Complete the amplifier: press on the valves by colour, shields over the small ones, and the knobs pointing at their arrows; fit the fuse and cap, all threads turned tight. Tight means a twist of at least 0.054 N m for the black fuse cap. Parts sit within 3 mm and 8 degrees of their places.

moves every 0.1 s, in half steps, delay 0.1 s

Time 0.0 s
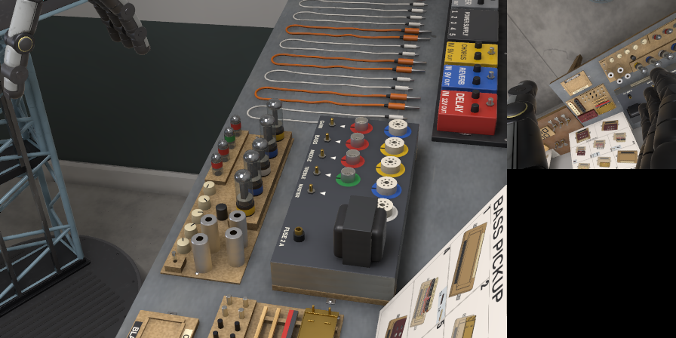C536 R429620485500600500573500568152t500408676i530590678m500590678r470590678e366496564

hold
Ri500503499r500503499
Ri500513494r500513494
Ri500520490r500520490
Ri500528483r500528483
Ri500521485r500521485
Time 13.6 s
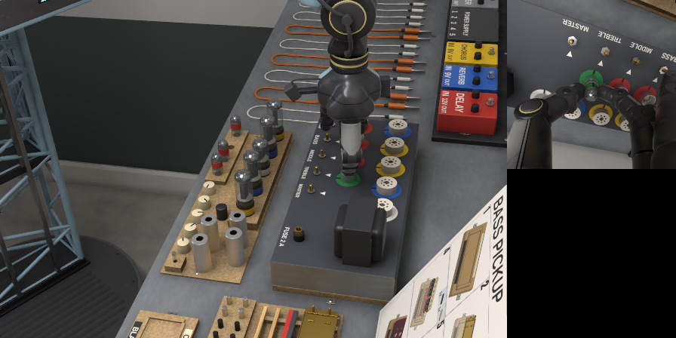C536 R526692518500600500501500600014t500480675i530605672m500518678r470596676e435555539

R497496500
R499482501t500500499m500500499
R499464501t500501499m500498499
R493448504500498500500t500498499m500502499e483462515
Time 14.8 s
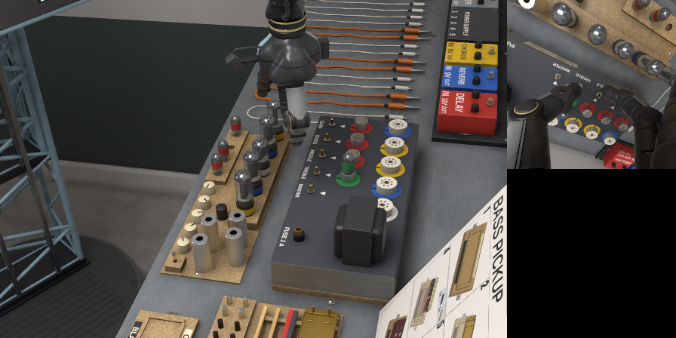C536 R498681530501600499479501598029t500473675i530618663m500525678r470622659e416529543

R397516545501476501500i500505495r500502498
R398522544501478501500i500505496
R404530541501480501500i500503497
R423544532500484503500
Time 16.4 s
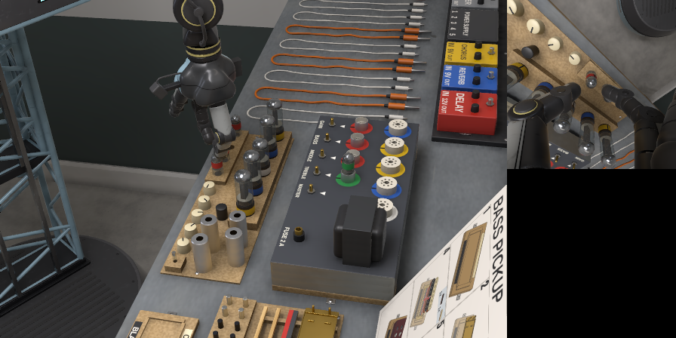C536 R467698543500600500457500590030t500472676i530622660m500525678r470625656e414527544

R499536499i500503497
R500528500t500501500m500499500
R500516500t500504500m500495500
R500508500t500508500m500492500
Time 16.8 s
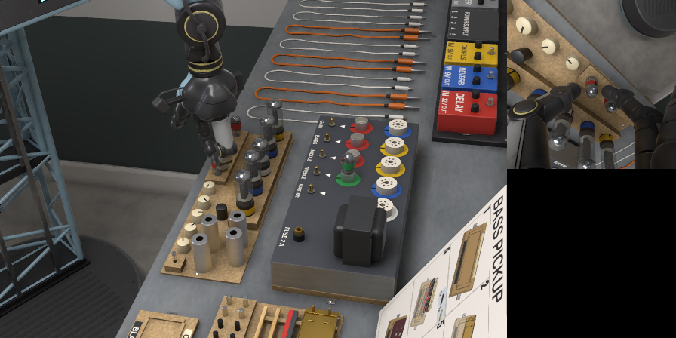C536 R467705543500600500457500590029t500473676i530621660m500525678r470625656e419532543

Rt500504500i500503497m500498500
Rt500503499i500502498m500495498r500498502
Rt500505498i500499501m500491497r500495505
R500498500t500507498i500495504m500488496r500493506
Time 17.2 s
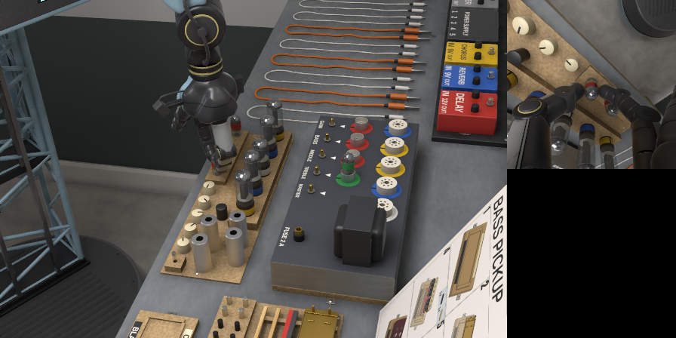C536 R467706543500600500457500590019t500478675i530621661m500520678r470624657e419532544

R500486500i500493506m500490497r500492506
R500468500i500492506r500492506
R501440499i500493505r500492506
R507420498i500495503r500492505e452452513
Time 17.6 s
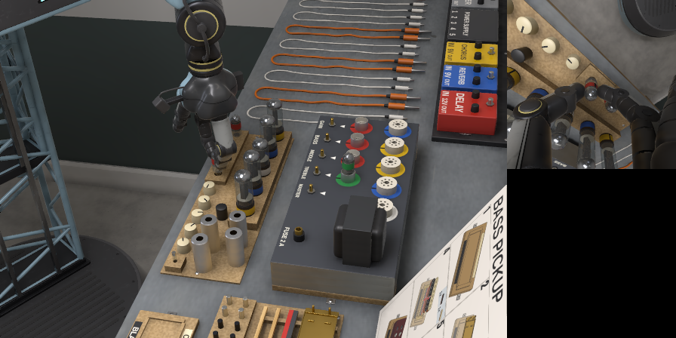C536 R467701543500600500457500590016t500479675i530611668m500518677r470615665e415528544

R527410495r500492505
R549416492500502500500t500506498r500492505
R573436484501504501500r500492505
R590458481501504501500i500505497r500492505
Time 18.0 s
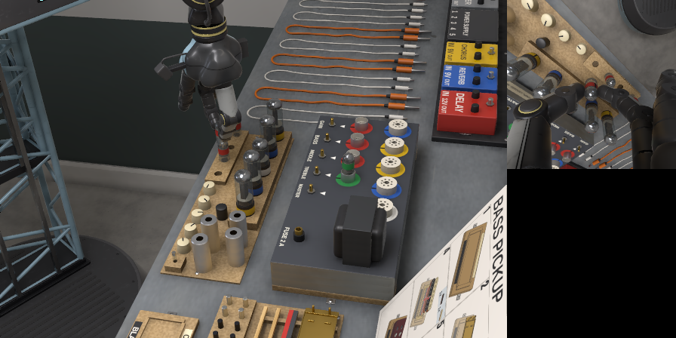C536 R472686542501600499457501590016t500479675i530603673m500518677r470606671e408521546

R601476480500504500500
R604486480500506500500
R604490480500506500500
R604492477500506500500
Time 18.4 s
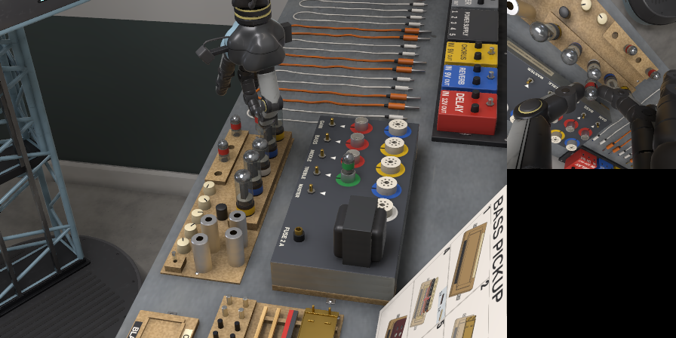C536 R492679538500600500460500592016t500479675i530607671m500518677r470598675e413526544

R606492479499504499500
R604494480499504499500
R601500480499506499500
R593512480
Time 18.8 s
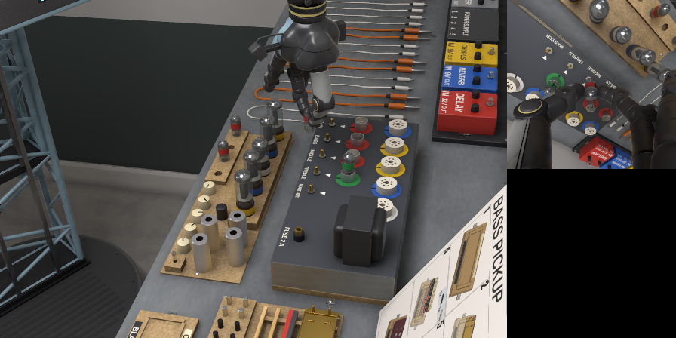C536 R513677534499600500464499593016t500479675i530608671m500518677r470598676e424537543

R570528487499504499500
R544542492
R518538495
R506526497
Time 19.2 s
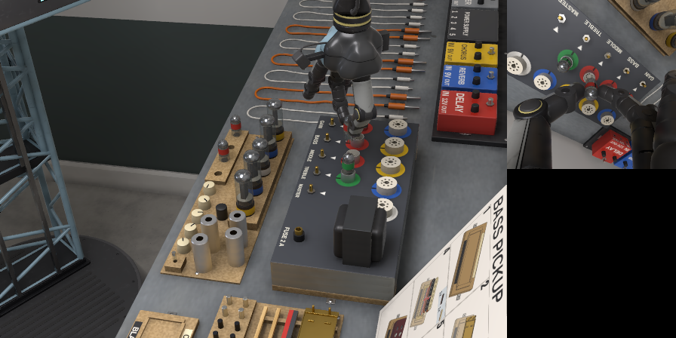C536 R529683531499600500467499594016t500479675i530608671m500518677r470598676e435551542

R499510499
R497504500
hold
hold
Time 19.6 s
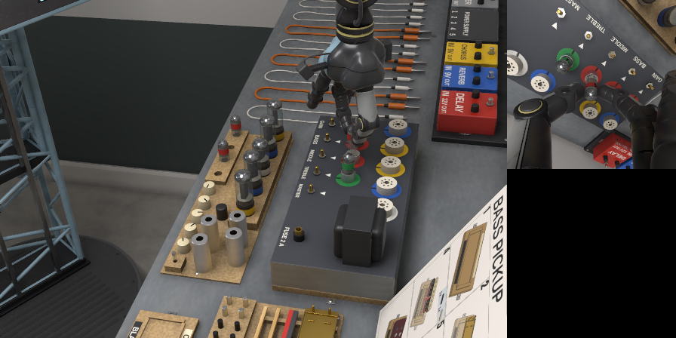C536 R529686531499600500466500594016t500479675i530608671m500518677r470598676e435552542

hold
R500502500
R500506500
R500510500500498500500
R499510501
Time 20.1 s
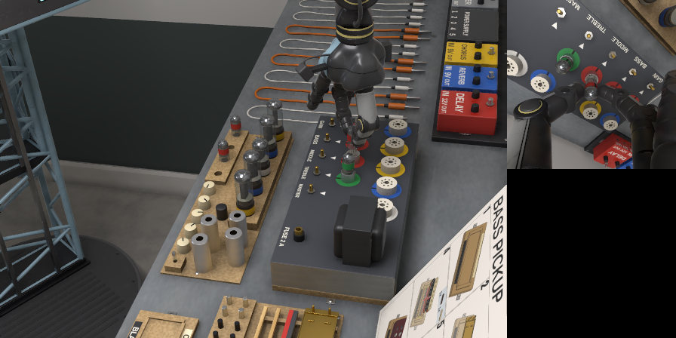C536 R529686531500600500466500594016t500479675i530608671m500518677r470598676e435552542

R499510501
R499510501
R500510500
R500508500
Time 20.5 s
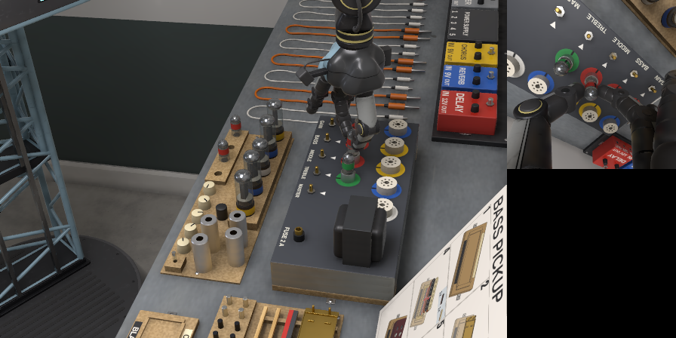C536 R529689531500600500466500594016t500479675i530608671m500518677r470598676e436554542

R500508500
R500508500
hold
hold
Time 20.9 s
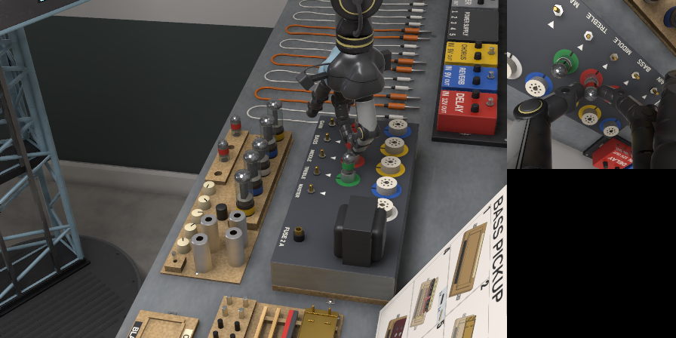C536 R529690531499600500466500594016t500479675i530608671m500518677r470598676e437555542

hold
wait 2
R499502499t500513495i500502498m500480492r500503498
R499504499t500522490i500503498m500468484
R500510500t500526487i500502498m500462479r500501499
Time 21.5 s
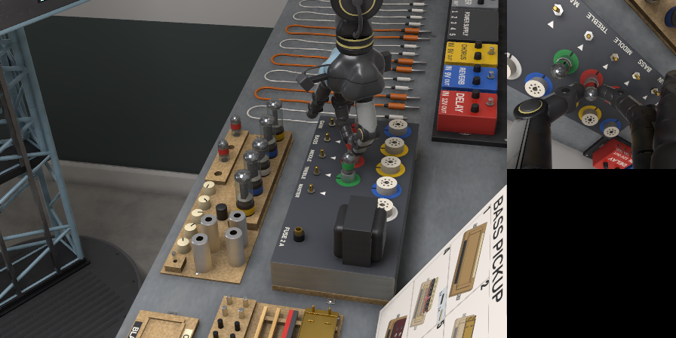C536 R529691531500600500466500594015t500479675i530607671m500518677r470599675e437555541

R500516500t500526488i500502498m500462479r500498500
R499522501r500497501
R499526501t500524489i500494503r500496502
R499528501500500500500i500492505
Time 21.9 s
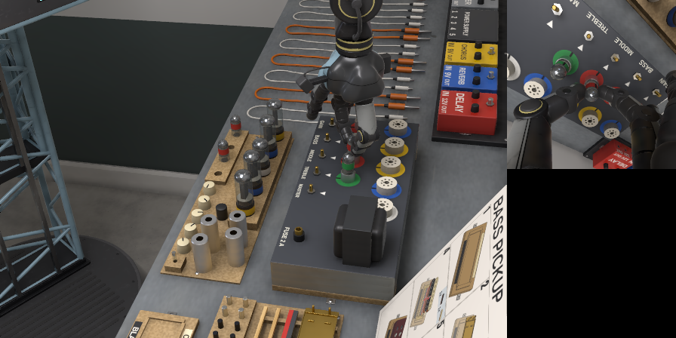C536 R529692531500600500466500594013t500481674i530607670m500518676r470597675e437556541

R500524500i500492505
R499516499
R500506500
R499500501
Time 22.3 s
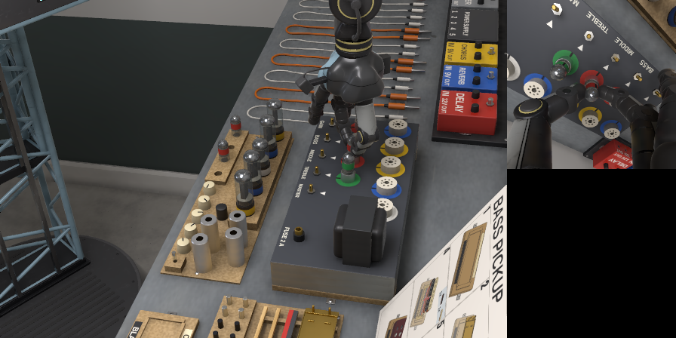C536 R529692531500600500466500594013t500481674i530599675m500518676r470595676e437555541

R500494500
R500494500
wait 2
R500496500t500513495m500479492
R500498500t500501500m500499500
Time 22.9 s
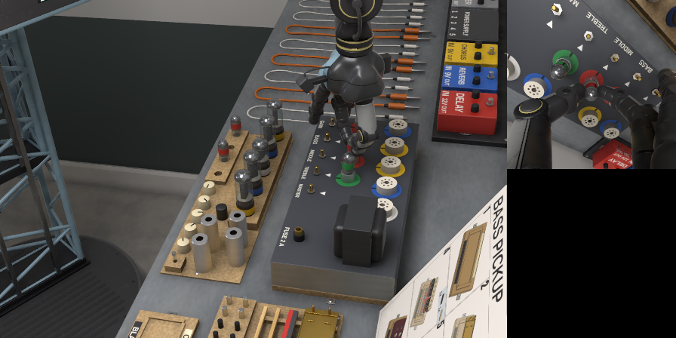C536 R529692531500600500466500594014t500480674i530599675m500517677r470595676e437555541

Rt500499500m500501500
R500496500
R500484500t500500499m500500499
R497466500t500501499m500498499
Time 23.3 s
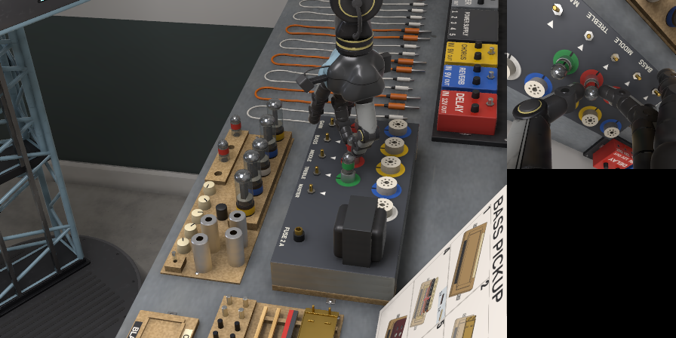C536 R529691531500600500466500594019t500478675i530599675m500520677r470595676e437555541

R489448503500504500500t500498499m500501499
R476442508500508500500t500496500i500503498m500503500r500504498
R448454520500516500500t500495501i500513492m500505501r500516491
R419476531501524501500t500496501i500519487m500504501r500520488
